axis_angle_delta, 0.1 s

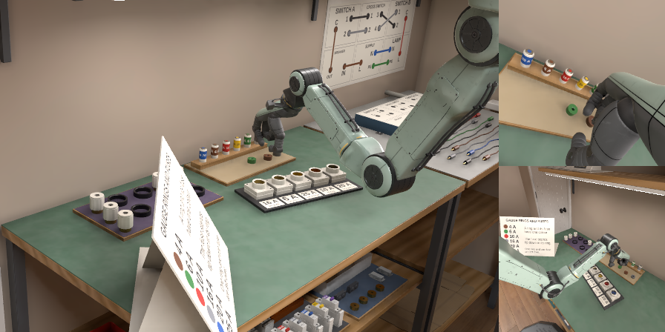R 659 -238 71, -1 0 -100, 87 -49 -1, 20, tips 22 29 128, 23 84 130, 8 53 90, -13 48 80. Base. Camera -130 1282 723, 45 -81 -38, -86 -51 8

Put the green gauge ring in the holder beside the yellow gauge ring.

position: 3.4 -1.2 -0.3; rotation: 0.00 -0.05 -1.00 9.0; gripper: 2.0; thumb: 0.0 -0.1 0.0; index: 0.0 0.0 -0.1; middle: 0.0 0.0 0.0; ring: 0.0 0.0 0.0
base: 0.0 0.0 0.0
